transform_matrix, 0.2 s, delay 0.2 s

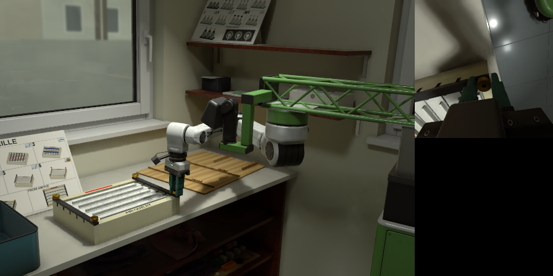R 695 129 92, 1 2 -100, -95 30 0, 27. Base. Camera -187 1331 678, 51 -82 -25, -84 -54 3
matrix: -0.298 -0.955 0.010 0.695 -0.954 0.298 0.024 0.129 -0.026 -0.003 -1.000 0.092; gripper: 0.027
base: 0.000 0.000 0.000

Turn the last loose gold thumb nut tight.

matrix: -0.389 -0.921 0.008 0.695 -0.921 0.389 0.024 0.129 -0.026 0.002 -1.000 0.092; gripper: 0.014
